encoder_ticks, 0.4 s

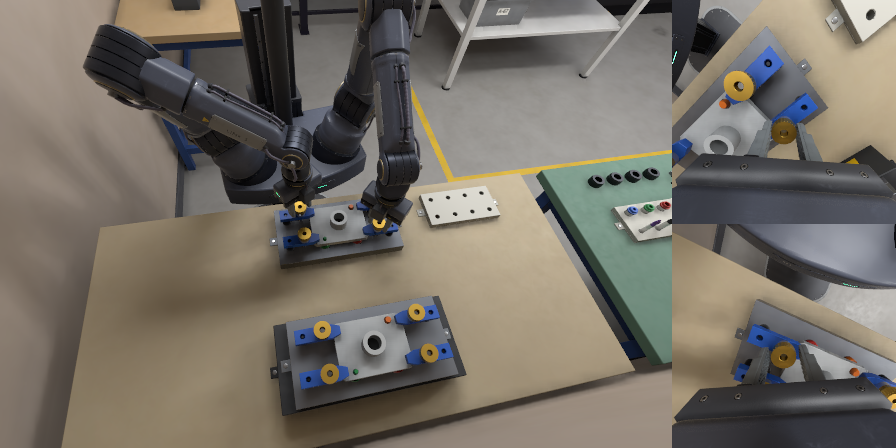R joints -5 24 38 121 -34 60 -135, 308 -48 99, 0 1 -100, -35 93 0, 41. L joints -51 30 -44 107 1 55 136, 417 134 98, 0 0 -100, 81 59 0, 33. Torso joints 513. Base. Camera 769 -155 833, -45 21 -87, 34 94 6
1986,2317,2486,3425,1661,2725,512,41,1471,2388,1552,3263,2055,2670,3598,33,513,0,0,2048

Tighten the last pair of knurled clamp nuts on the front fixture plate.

1984,2320,2486,3422,1661,2729,512,22,1471,2389,1553,3263,2055,2669,3597,22,513,0,0,2048
